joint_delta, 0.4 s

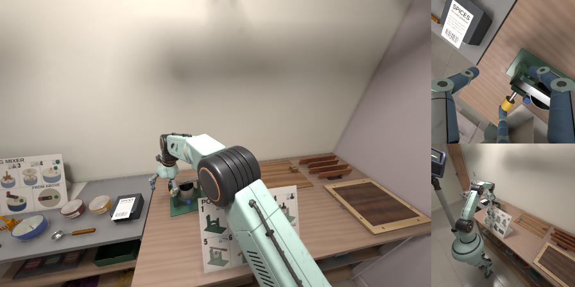R joints -27 45 62 12 63 105, 568 350 188, 0 25 -97, 12 -96 -25, 97, tips 0 -55 147, 49 28 147, -50 28 147. Torso joints 316. Base. Camera 57 195 731, 84 -14 -53, -17 -99 0

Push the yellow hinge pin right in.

R506505492501503494495t500509500i500500500m499501500 B500500500
